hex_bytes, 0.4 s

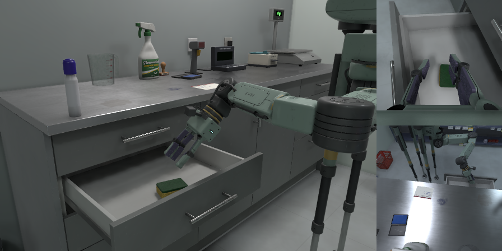R -32 349 789, -64 73 -23, -47 -14 87, 45. Camera 1076, 0 30 95, 100 0 0

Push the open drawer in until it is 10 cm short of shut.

8F037A76E7B37855E3FF7
